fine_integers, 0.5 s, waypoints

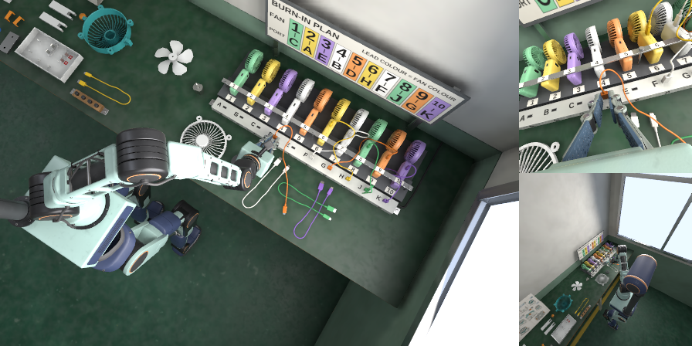R 514 -345 68, 71 0 -71, -1 -100 -1, 15. Base. Camera 200 -506 1232, 16 12 -98, 52 -85 -1
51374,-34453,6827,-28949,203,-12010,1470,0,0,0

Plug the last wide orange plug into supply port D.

51374,-34454,6831,-28956,200,-12007,0,-3,-20,0
